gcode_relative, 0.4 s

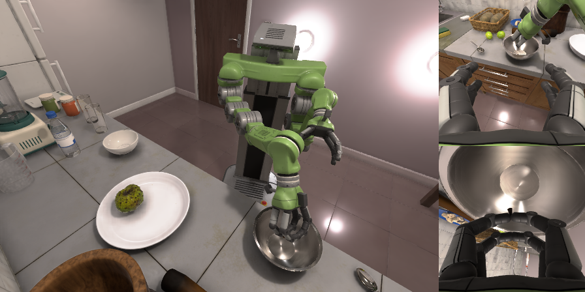R 777 140 81, 53 25 -81, -66 72 -21, 0, tips 18 -9 130, 18 7 130, -18 5 129, -18 -5 129. L 500 203 173, 89 -10 -44, -11 -99 0, 115, tips 18 65 147, 18 -65 147, -18 -65 147, -18 65 147. Camera 1094 2 612, -76 -19 -62, -26 97 3

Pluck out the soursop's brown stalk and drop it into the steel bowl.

T1 G91 G1 X0.1 Y-1.8 Z-0.4 A0.0 B0.0 C0.0 S0.6
T2 G91 G1 X0.4 Y-1.6 Z-0.7 A0.0 B0.0 C0.0 S114.6
